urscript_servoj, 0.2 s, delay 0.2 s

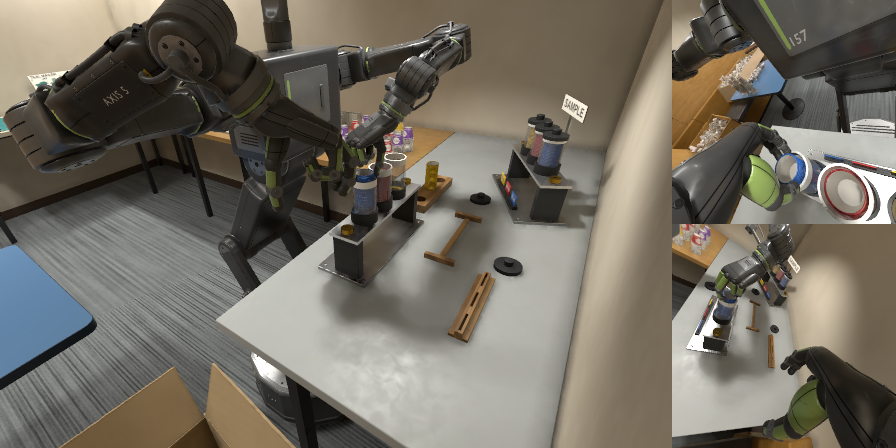R joints 120 81 -97 98 123 -84 -42, 401 -371 365, 0 -1 -100, 46 89 -1, 77, tips 15 1 124, 24 92 125, 6 93 126, -10 40 66, -21 39 59. L joints 101 18 -97 107 130 -60 -58, 294 -58 255, 1 -1 -100, 71 71 0, 37, tips 15 -20 124, 24 -72 125, 6 -72 125, -10 -42 56, -22 -42 51. Torso joints 464. Base. Camera 683 -686 573, -52 68 -53, 81 58 -6
servoj([2.0893, 1.4185, -1.6944, 1.7047, 2.1431, -1.4735, -0.7259]) # right
rq_move(52) # right
set_thumb([0.015, 0.001, 0.124]) # right
set_index([0.024, 0.092, 0.125]) # right
set_middle([0.006, 0.093, 0.126]) # right
set_ring([-0.010, 0.040, 0.066]) # right
set_little([-0.021, 0.039, 0.059]) # right
servoj([1.7709, 0.3164, -1.6960, 1.8635, 2.2670, -1.0471, -1.0112]) # left
rq_move(156) # left
set_thumb([0.015, -0.020, 0.124]) # left
set_index([0.024, -0.072, 0.125]) # left
set_middle([0.006, -0.072, 0.125]) # left
set_ring([-0.010, -0.042, 0.056]) # left
set_little([-0.022, -0.042, 0.051]) # left
set_torso([0.464])
set_base([0.000, 0.000, 0.0000])

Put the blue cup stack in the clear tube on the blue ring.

set_index([0.024, 0.093, 0.125]) # right
set_middle([0.006, 0.093, 0.125]) # right
servoj([1.7736, 0.3166, -1.6912, 1.8614, 2.2710, -1.0525, -1.0098]) # left
rq_move(137) # left
set_thumb([0.015, -0.015, 0.124]) # left
set_index([0.024, -0.076, 0.125]) # left
set_middle([0.006, -0.077, 0.125]) # left
set_ring([-0.011, -0.042, 0.057]) # left
set_little([-0.021, -0.042, 0.051]) # left
